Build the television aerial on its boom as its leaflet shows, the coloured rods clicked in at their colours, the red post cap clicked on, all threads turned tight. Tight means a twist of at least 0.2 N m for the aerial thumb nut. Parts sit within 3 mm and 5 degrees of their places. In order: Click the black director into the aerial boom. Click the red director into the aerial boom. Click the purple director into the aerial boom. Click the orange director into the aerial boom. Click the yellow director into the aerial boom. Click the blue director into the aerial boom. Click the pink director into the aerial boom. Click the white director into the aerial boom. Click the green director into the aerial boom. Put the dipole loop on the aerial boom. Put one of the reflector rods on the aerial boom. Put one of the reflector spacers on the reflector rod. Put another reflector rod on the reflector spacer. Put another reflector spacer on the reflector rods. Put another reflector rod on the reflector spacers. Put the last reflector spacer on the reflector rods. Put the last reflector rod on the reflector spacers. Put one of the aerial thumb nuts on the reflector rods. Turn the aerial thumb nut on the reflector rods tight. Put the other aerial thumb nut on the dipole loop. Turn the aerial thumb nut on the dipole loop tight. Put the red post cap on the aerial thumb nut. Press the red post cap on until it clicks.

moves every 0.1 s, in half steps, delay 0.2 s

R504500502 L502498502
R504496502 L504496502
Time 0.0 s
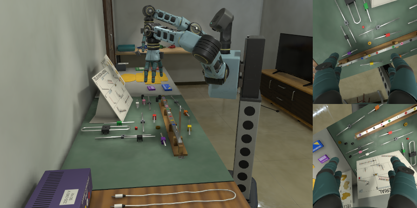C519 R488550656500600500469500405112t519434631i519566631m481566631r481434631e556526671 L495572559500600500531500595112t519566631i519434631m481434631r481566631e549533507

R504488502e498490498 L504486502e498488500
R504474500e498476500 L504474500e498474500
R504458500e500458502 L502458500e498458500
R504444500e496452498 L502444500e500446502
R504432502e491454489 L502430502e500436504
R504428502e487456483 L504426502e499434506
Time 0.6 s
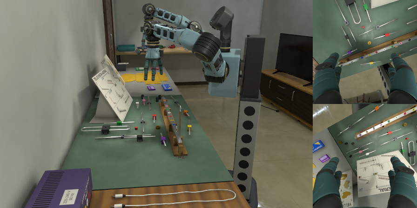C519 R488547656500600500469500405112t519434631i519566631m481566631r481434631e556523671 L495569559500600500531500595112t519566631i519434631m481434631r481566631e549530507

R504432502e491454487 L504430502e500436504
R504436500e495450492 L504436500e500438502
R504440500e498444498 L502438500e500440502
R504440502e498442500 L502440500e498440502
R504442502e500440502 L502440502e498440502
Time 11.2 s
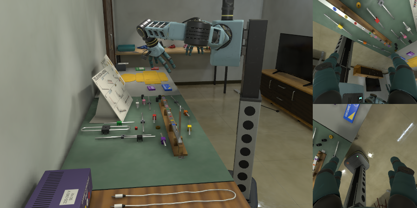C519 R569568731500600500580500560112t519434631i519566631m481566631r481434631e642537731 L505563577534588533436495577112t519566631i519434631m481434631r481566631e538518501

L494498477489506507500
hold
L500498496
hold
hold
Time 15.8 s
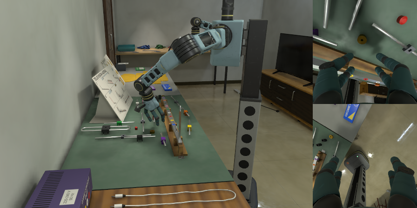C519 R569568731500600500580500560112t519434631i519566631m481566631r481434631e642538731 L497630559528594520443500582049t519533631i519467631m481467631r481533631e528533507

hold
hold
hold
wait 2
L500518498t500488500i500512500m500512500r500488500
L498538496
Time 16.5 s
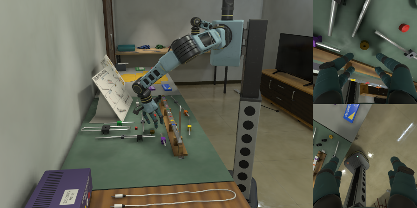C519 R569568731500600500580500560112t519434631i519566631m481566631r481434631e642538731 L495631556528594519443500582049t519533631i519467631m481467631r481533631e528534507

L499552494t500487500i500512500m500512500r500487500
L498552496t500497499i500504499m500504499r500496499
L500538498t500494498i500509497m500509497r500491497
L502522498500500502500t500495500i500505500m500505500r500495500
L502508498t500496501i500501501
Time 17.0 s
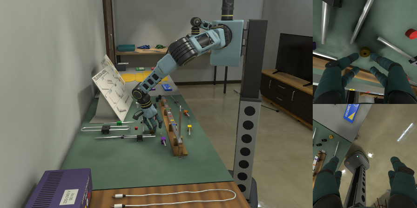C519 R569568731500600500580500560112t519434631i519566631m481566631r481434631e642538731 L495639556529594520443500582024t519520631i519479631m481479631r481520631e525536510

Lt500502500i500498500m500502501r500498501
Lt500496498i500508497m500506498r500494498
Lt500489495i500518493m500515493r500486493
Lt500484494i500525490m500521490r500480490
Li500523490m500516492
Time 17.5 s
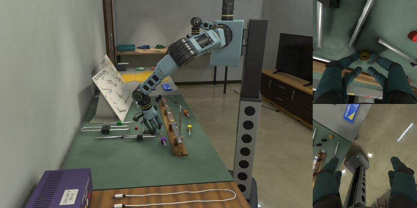C519 R570568731500600500580500560112t519434631i519566631m481566631r481434631e642538731 L495640556528594519443500582020t518518631i519481630m481487630r481513630e525537511

Lt500485494i500524490
hold
hold
L502492500
L498480500500498500500
L480466498500482500500t500487496i500520492m500508497r500492497
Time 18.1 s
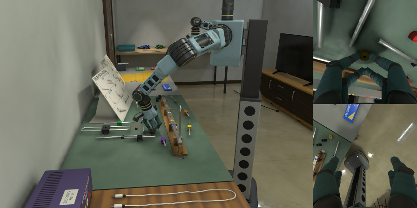C519 R569568731500600500580500560112t519434631i519566631m481566631r481434631e642538731 L495640556528594519443500582018t518516630i519482630m481495627r481506627e525537511

L456460494500464500500t500492498i500513496m500501500r500498500
L424466492500442500500t500494499i500511497m500499501r500501501
L401480489500428500500t500494498
L404504492500430500500t500493497i500513495m500501499r500498499e469508529
L424524494500442500500t500491497i500516494m500504498r500495498
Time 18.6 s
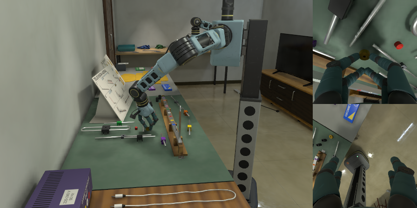C519 R570568731500600500580500560112t519434631i519566631m481566631r481434631e642538731 L487635555524594524428500569019t519517631i519482631m481493628r481507628e526536510

L454534496500462502500t500489496i500518493m500506497r500493497
L476532496t500488496i500520492m500508496r500492496
L492522497t500486495i500522490m500510495r500490495
L500512498t500485494i500525488m500512493r500488493
Lt500490497i500518493m500505498r500495498
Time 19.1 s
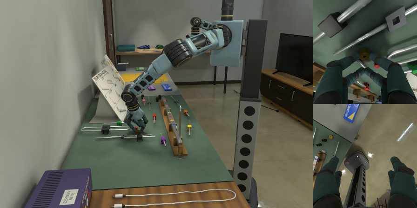C519 R569568731500600500580500560112t519434631i519566631m481566631r481434631e642538731 L475639554515594531410501543018t519516630i519482631m481494627r481506627e521538515

Lt500494498i500512496m500499500r500501500
L502500500
hold
Lt500495498i500509497
Lt500498499i500503499
Lt500501500i500499500m500499500r500501500
Lt500503500i500497500m500497500r500503500
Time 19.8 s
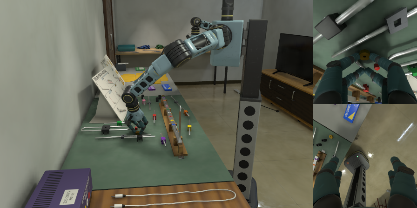C519 R569568731500600500580500560112t519434631i519566631m481566631r481434631e642538731 L475640554514594530410500543019t519517631i519482631m481492627r481507628e521539515

Lt500505500i500495500m500495500r500505500
Lt500506500i500493500m500489502r500511502
Lt500506500i500493500m500489503r500512503
Li500494501m500490503r500510503
Lt500503501i500495501r500507502
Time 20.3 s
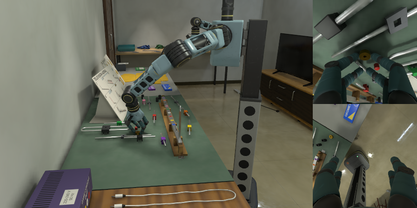C519 R569568731500600500580500560112t519434631i519566631m481566631r481434631e642538731 L475640554515594530410500543028t519522631i519478631m481487628r481512628e521539515

Lt500501500m500496501
Lt500498500i500502500m500501500r500499500
Lt500492498i500512497m500510497r500490497
Lt500487496i500521493m500518493r500481493
Lt500500501i500500501m500496501r500504501
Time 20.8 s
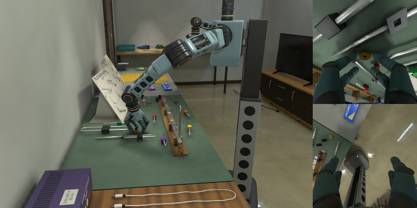C519 R569568731500600500580500560112t519434631i519566631m481566631r481434631e642538731 L475640554515594530410500543035t519525631i519474631m481478631r481522631e521539515

hold
Lt500505502i500492503
L502498500t500508501i500491501m500491501r500510501
L502490500t500514500i500485500m500488500r500512500
L502480498500502500500t500514499i500484499
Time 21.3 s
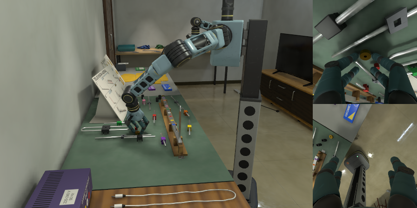C519 R570568731500600500580500560112t519434631i519566631m481566631r481434631e642538731 L475640554514594530410500543029t519523631i519478631m481478631r481522631e521539515

L503464492500512500500t500507499i500492499
L505454484498526502500t500499500i500499500
L509452469498548502500i500503500
L514454453496568504500
L517460437494584505500
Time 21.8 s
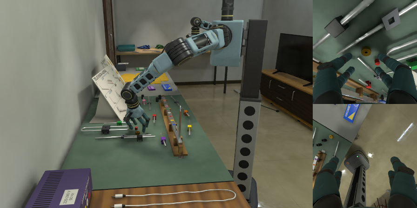C519 R569568731500600500580500560112t519434631i519566631m481566631r481434631e642538731 L475635553516594529413500550054t519535631i519465631m481467631r481533631e522537514

L520466427493592507500
L523472424493594507500
L524480428495594508500
L521494438496584506500
L516508451497570506500
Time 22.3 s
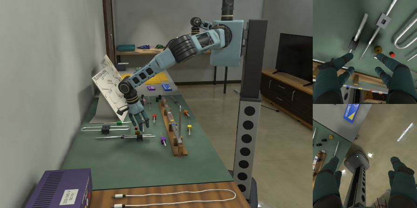C519 R569568731500600500580500560112t519434631i519566631m481566631r481434631e642538731 L478628540524596513454499589051t519533631i519466631m481467631r481533631e525534510

L511520471498548504500
L505526484
L503520494
L502512498
hold
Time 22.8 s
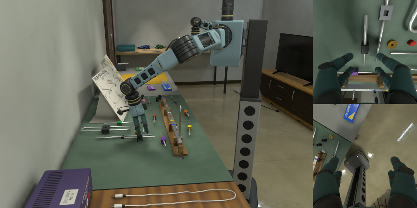C519 R569568731500600500580500560112t519434631i519566631m481566631r481434631e642538731 L481630532524597502490500600051t519533631i519467631m481467631r481533631e527534508

hold
hold
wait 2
L502512500500502500500t500488500i500512500m500512500r500488500
L502524500e487502513
L504532500t500488500i500512500m500512500r500488500
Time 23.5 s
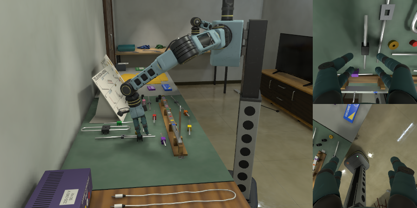C519 R569568731500600500580500560112t519434631i519566631m481566631r481434631e642538731 L481631532524597502491500600050t519533631i519467631m481467631r481533631e526534509

L502532500500502500500t500488500i500512500m500512500r500488500
L504524500t500497499i500503499m500503499r500497499
L502514500t500492497i500511496m500511496r500489496
L502506500t500498500i500502500m500501500r500498500
Lt500492498i500510497m500509497r500490497
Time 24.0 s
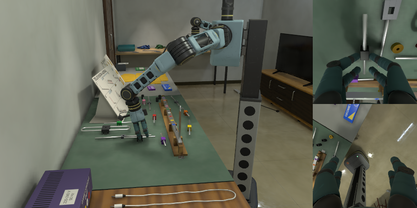C519 R569568731500600500580500560112t519434631i519566631m481566631r481434631e642538731 L481637532525597502492500600019t519517631i519482631m481482630r481517631e524535511

Lt500487495i500519493m500515494r500485494
Lt500484493i500524489m500520491r500481491
Lm500514493
Li500524489
hold
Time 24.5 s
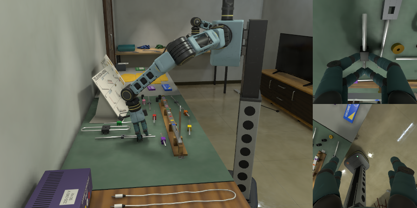C519 R569568731500600500580500560112t519434631i519566631m481566631r481434631e642538731 L481637532524597502493500600014t519514630i519484630m481494626r481506627e524536512

hold
L502490498
L502478502
L508460519
L517448542
L528442573
L537444602
L544452622
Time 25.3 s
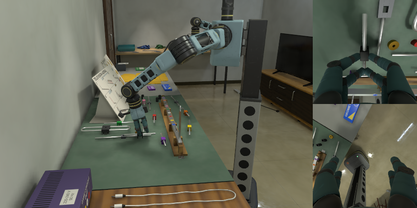C519 R569568731500600500580500560112t519434631i519566631m481566631r481434631e642538731 L482633534524597502492500600014t519514630i519484630m481494626r481505627e525534510

L547458632
L550464637e470492527
L550468639e463490535
L552470639e454492548
L552472639e451492554
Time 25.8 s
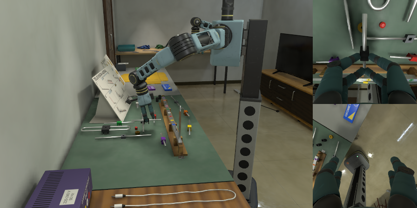C519 R569568731500600500580500560112t519434631i519566631m481566631r481434631e642538731 L490624557524597501493501600014t519514630i519484630m481494626r481505627e524531510

L552474639
L552476639502498498500
L552478641
L552478641
L552482641
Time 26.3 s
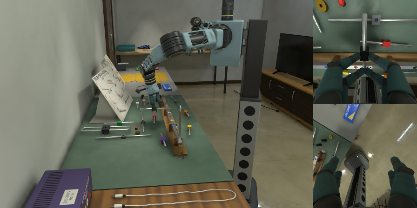C519 R569568731500600500580500560112t519434631i519566631m481566631r481434631e642538731 L499618584524597501493501600014t519514630i519484630m481494626r481505627e515530522

L552484641e457506609
L552490639e462504619
L551496635
L544510620
L538524598
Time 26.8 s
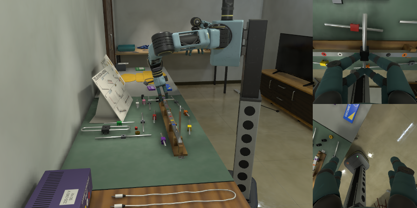C519 R569568731500600500580500560112t519434631i519566631m481566631r481434631e642538731 L510615612525597501492501600014t519514630i519484630m481494626r481505627e505531542

L525532562
L513532531
L505524510
hold
hold
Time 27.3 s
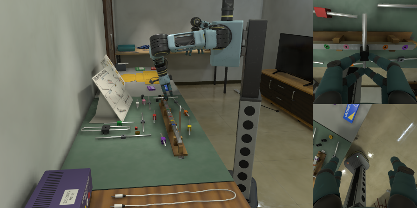C519 R570568731500600500580500560112t519434631i519566631m481566631r481434631e642539731 L516619630525597501492501600014t519514630i519484630m481494626r481505627e503535559

hold
hold
hold
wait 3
L500498496
hold
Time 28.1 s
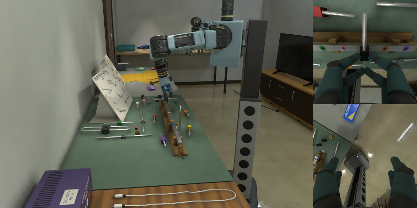C519 R569568731500600500580500560112t519434631i519566631m481566631r481434631e642539731 L516621631525597502492500600014t519514630i519484630m481494626r481505627e503536560

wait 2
L500502496
L500506496498500502500
L500510496
L500514498
L500516498
L500516498
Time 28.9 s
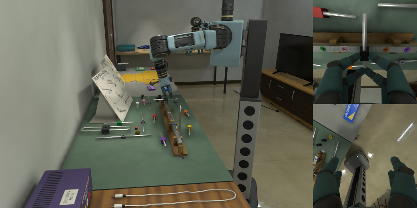C519 R569568731500600500580500560112t519434631i519566631m481566631r481434631e642539731 L516622630524597501492501600014t519514630i519484630m481494626r481505627e503536560

L502516498
L502514498
L502512498
L500508498
hold
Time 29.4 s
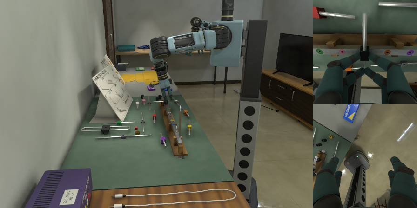C519 R570568731500600500580500560112t519434631i519566631m481566631r481434631e642539731 L516625630524597501492501600014t519514630i519484630m481494626r481505627e503538561

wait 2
Lt500492497i500513495m500506497r500494497
Lt501500500i500499500m500501500r500501500
Lt500502500i500498500m500498500r500502500
Lt500504500i500496500m500496500r500504500
Lm500496500
hold
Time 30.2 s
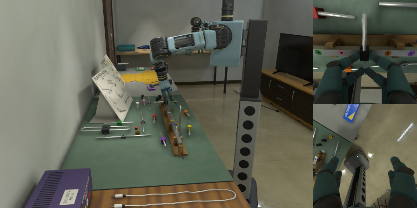C519 R570568731500600500580500560112t519434631i519566631m481566631r481434631e642539731 L516626630524597501492501600017t519516630i519482631m481493627r481507627e504538561

L502500498t500502500i500500501m500494502r500507502
Lm500492503r500508503
Lt500502500i500500501m500492503r500509503
Lt500501501m500494503
L500494496i500499500m500496502r500504502
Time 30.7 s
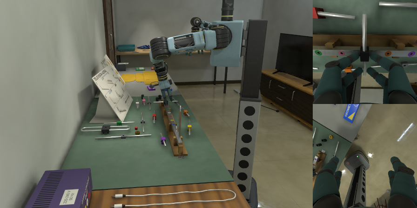C519 R569568731500600500580500560112t519434631i519566631m481566631r481434631e642539731 L516626630524597501492501600024t519520630i519480631m481486628r481514628e504539561

L500486496m500497501
L500478496
L502474496r500501500
L502478496
hold
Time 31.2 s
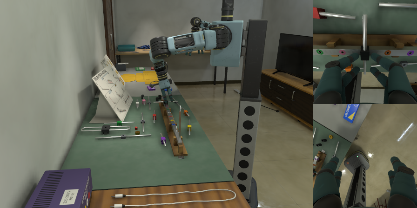C519 R569568731500600500580500560112t519434631i519566631m481566631r481434631e642539731 L516624630524597501492501600025t519521631i519479631m481480631r481520631e503538560

L500492498
hold
hold
hold
L502500498t500494500i500506500m500505500r500495500
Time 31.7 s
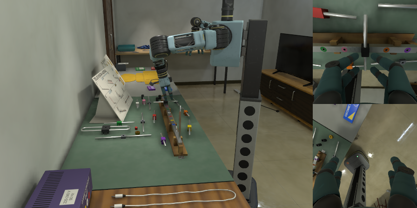C519 R569568731500600500580500560112t519434631i519566631m481566631r481434631e642539731 L516622630524597501492501600026t519521631i519479631m481479631r481521631e503536560

hold
L502502498t500494500i500506500m500505500r500495500
Lt500494500i500506500m500505500r500495500
L500504498t500494500i500506500m500505500r500495500
Lt500494500i500506500m500505500r500495500
L502508496t500494500i500506500m500505500r500495500
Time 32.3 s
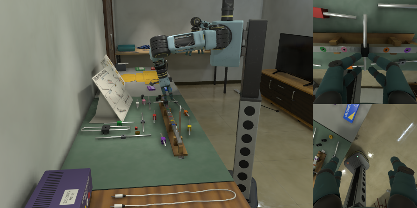C519 R569568731500600500580500560112t519434631i519566631m481566631r481434631e642539731 L516622630524597501492501600012t519513631i519485631m481485631r481516631e503536560

L502514496t500495500i500506500m500505500r500495500
L504518496t500499499i500501499m500505500r500495500
L504522496i500501499m500505500r500495500
L502524496t500495498i500507498m500503499r500497499
L502522496t500489496i500516494m500511494r500489494
